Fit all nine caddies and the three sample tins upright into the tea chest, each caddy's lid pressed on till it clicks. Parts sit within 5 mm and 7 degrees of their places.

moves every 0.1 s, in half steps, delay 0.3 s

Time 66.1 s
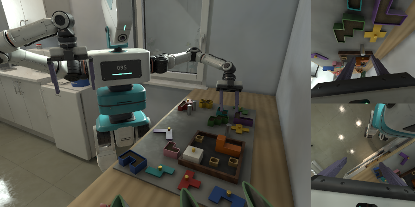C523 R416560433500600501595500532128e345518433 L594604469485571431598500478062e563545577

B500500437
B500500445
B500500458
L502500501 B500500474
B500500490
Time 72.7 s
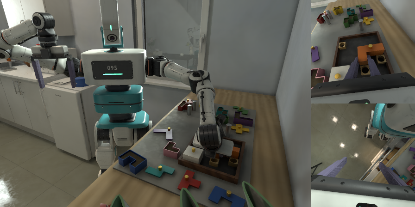C523 R391560446501600501600499500128e323518468 L562623409534571562587500451032e546554440

L500506500
L500506500500500500516
hold
hold
hold
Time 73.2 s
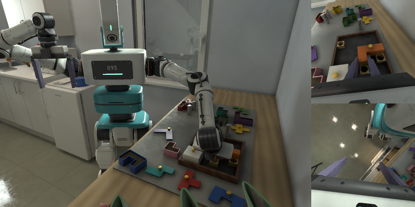C523 R391560446501600501600499500128e323518468 L562624408535570562587500450032e544555438

hold
hold
L500488500
L500474500
L500456500499500502500e510460503
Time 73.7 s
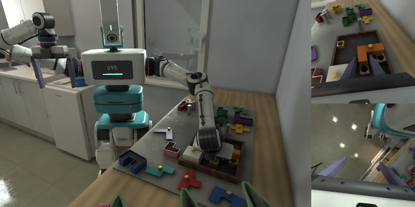C523 R391560446501600501600499500128e323518468 L562625408535570562587500450048e544556438

L502442501498500503500e511440509
L505442506491500506500e535444524
L511456516486498509488e556452545
L523478533476498515500
L532496550471500518500
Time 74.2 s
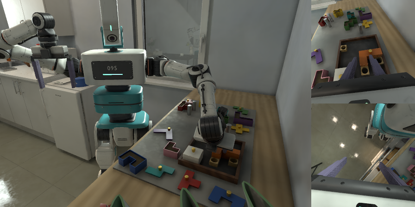C523 R391560446501600501600499500128e323518468 L562614408535572560587500450048e546548439

L543504568467500520500
L552506580466500522500
L556506588466500522500
L557504594466500522500
L558502595469500521500
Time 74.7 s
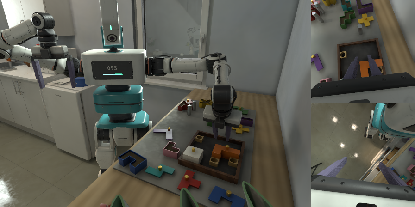C523 R391560446501600501600499500128e323518468 L571611422522590538587500450036e569539464

L560502593470500520500
L561504595475500516500
L560504599483500512500
L562502600492500507500e471510601
L565500603e472472589
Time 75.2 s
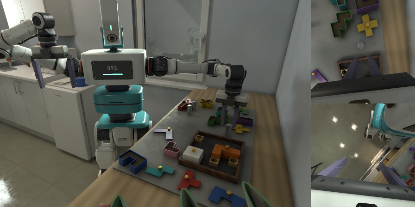C523 R391560446501600501600499500128e323518468 L586611447504600506586500449036e582555513

L565500603e472460577
L566500601500500500500e469474567
L566500601e470488555
L565500603501500498500e473496545
L563498601e475502536
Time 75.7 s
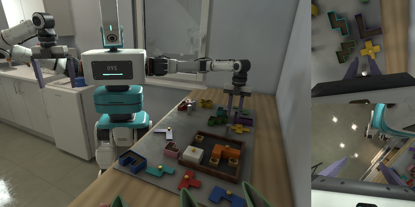C523 R391560446501600501600499500128e323518468 L604612475499600500586501449036e573557540

L563500601501502498500
L565502603
L565502600
L561500595
L558502589
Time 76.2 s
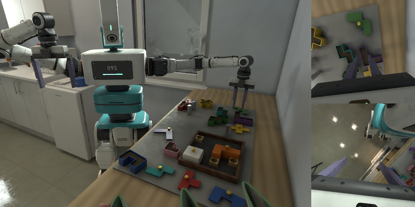C523 R391560446501600501600499500128e323518468 L621612503499600499585500448036e566555552

L547504574
L536510552
L523522530
L511532516
L505530506501502498500
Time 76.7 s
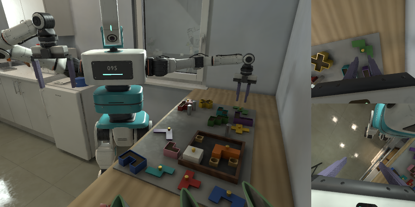C523 R391560446501600501600499500128e323518468 L636612527499600499586500448036e566553553

L502522501
L500510500
hold
hold
L501508498
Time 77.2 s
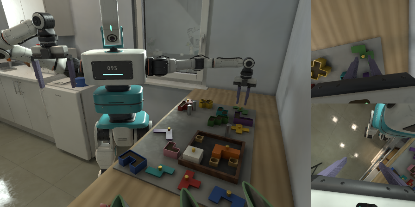C523 R391560446501600501600499500128e323518468 L638619530500600500585500447036e567555552

L501518498
L501532498
L500540500
L500534500
L500522500
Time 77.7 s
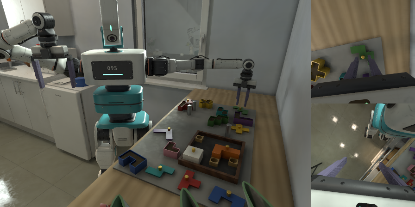C523 R391560446501600501600499500128e323518468 L638621530500600500585500447036e567556552

L500510500
hold
L500500500
L500500500500500500464
hold
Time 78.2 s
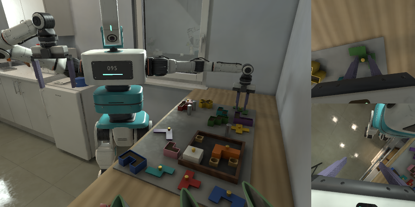C523 R391560446501600501600499500128e323518468 L639628530500600500585500447036e567559551

hold
hold
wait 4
L498490499500498500500
L498474496500496500500
L491452488500488500500
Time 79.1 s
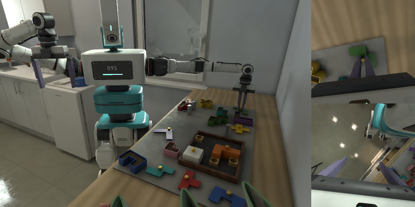C523 R391560446501600501600499500128e323518468 L639628530500600500585500447013e567559551

L485436476500478500500e499486504
L476430462502466501500e498486503
L469436451500456503500e499484502
L464456442499446502500
L462478438499442502500
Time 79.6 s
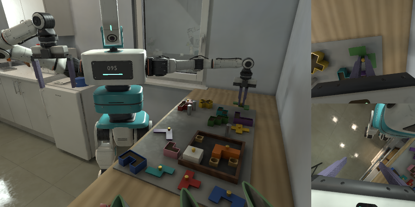C523 R391560446501600501600499500128e323518468 L636617526500600500591500459013e566556552

L465492443499448502500
L472498454499460502500e500492500
L482500471499472502500e499488502
L488500483499482502500e499490502
Le499494502
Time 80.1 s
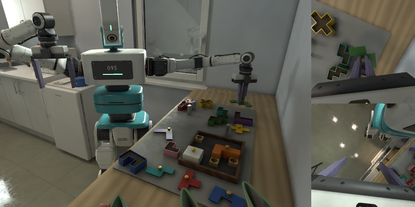C523 R391560446501600501600499500128e323518468 L627608511500600500600500506013e566554553

L500500497
hold
hold
hold
B500500493
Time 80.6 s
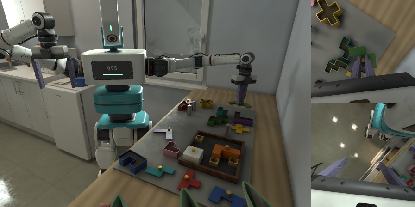C523 R391560446501600501600499500128e323519468 L625608508499600499598501517013e566552553

B500500479
B500500464
L500500497 B500500452
R497500500 L500500497 B500500442
R499500502 B500500434
L498498499 B500500430
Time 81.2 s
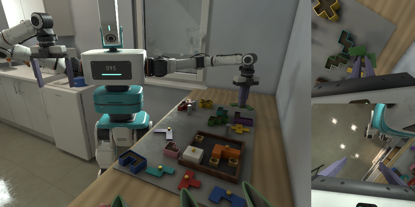C523 R387560450501600501600499495128e321518475 L624608497499600499599501511013e568552546

B500500429
B500500431
B500500436
B500500445
B500500455
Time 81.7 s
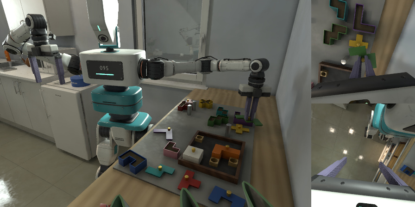C523 R371560466501600500595499470128e314519508 L613608452499600500599501486013e571552513

L502500501 B500500468
B500500482
R501500498 L503500502 B503500495
L502500504 B514500500
B529500501
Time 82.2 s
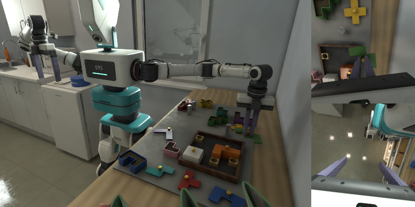C523 R363560482501600500588499452128e314519533 L597608421499600500594501467013e568552489

B543500500
B552500500
L500500497501500498500 B555500500
B551500500
B543500500
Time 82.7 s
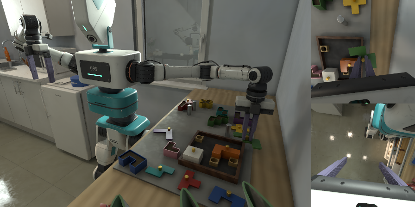C523 R359560475501600500587499451128e309518524 L592608413499600499594501466013e562552479

L500500503 B530500500
B514500500
B502500504
B498500513
B499500526
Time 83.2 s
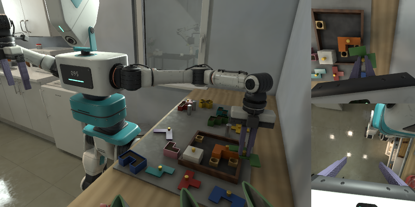C523 R344561449501600501587499451128e297518502 L578608387500600500594500466013e549552456

L501500498 B500500538
R500500497 B501500548
L500500503 B501500557
R501500498 L500500503 B500500565
B500500570
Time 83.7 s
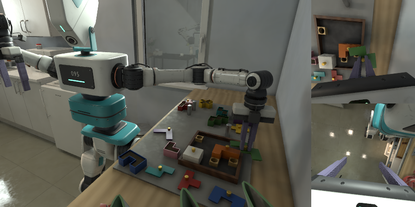C523 R347560444501600500591499457128e295519492 L585608399500600500596500473013e551552465

L502500501 B500500573
B500500575
B500500574
B500500571
B500500567
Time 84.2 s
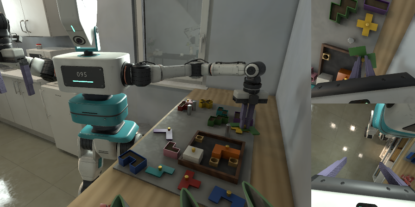C523 R360560425501600501598499481128e298518459 L601608442500600500600500498013e552552497

B500500560
B500500551
L498500499 B500500541
L500500497 B500500531
R497500500 B500500519
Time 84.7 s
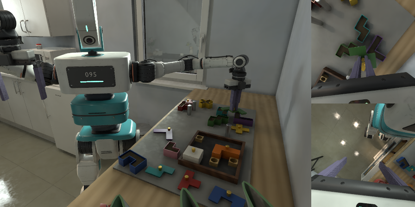C523 R378560410500600501600499508128e309518426 L607608490500600499597500525013e544552530

hold
L500498497
hold
hold
hold
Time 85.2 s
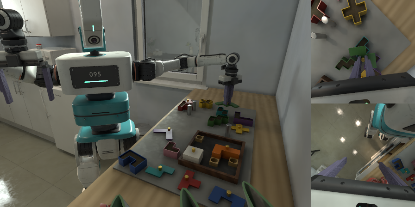C523 R386560405500600501598499518128e316518415 L605608508500600499594500534013e539552541

L496500492500492500500
L492500481500484500500
L486500466500470500500
L479500451500456500500
L474500435499442502500
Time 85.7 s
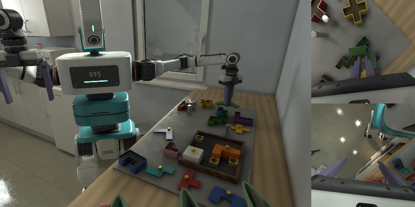C523 R386560405500600501598499518128e316519415 L605608506500600500593500536013e540552541

L470500427499436502500
L471500435499442502500e513508487
L478500450499454502500
L487508467499470502500
L492516484500484500500
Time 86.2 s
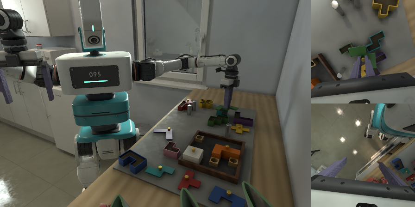C523 R386560405500600501598499518128e316518415 L600608494500600500572500569013e542552539

L496516495
L500512500
hold
L500502500500498500500
hold
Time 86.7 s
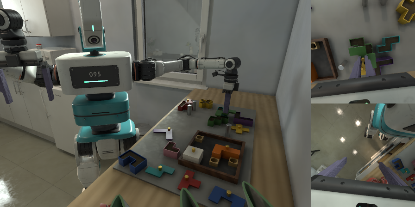C523 R386560405500600501598499518128e316518415 L596611484500600500548500588013e544553537

hold
L495506504
L485514506
L474516511
L469514514
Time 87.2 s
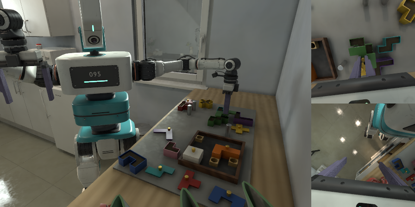C523 R386560405501600501598499518128e316518415 L596612484500600500547500588013e544553537

L475514513
L483516509
L492516504
L497516500
L500516500
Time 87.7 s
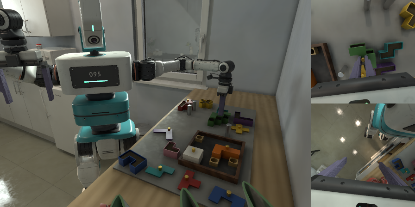C523 R385560405501600501598499518128e316518415 L590616486500600500547500588013e539554542

L500514500e500508500
L500512500e496512502
L500514500
L500516500
L500518500
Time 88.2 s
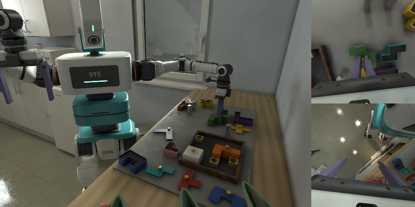C523 R386560405501600501598499518128e316519415 L588620487500600500547500588013e538555542

L500518500
L501518498
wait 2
L501506498
L500488497499502502500
L496454492500510500500
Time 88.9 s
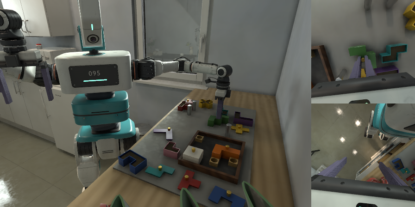C523 R385561406501600501598499518128e315518415 L588621487501600500547500588013e538556542

L491422486500522500500
L482418474500538500500
L478432466500550500500e517462488
Re500500500 L474456455500564500500e517448485
L469480449502574501500
